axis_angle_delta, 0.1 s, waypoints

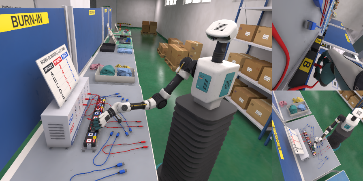R 684 -324 906, 81 -46 -36, 49 87 1, 0, tips 17 37 105, 19 57 107, 7 46 62, -11 43 56, -22 42 51. Base. Camera 945 538 1619, -51 -73 -44, -84 54 8

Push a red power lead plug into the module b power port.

position: -0.3 -0.2 -1.1; rotation: -0.26 0.96 0.12 0.9; thumb: 0.3 1.5 -0.9; index: 0.2 -1.5 -1.0; middle: 0.0 0.0 0.0; ring: 0.0 0.0 0.0; little: 0.1 -0.1 0.1
base: 0.0 0.0 0.0
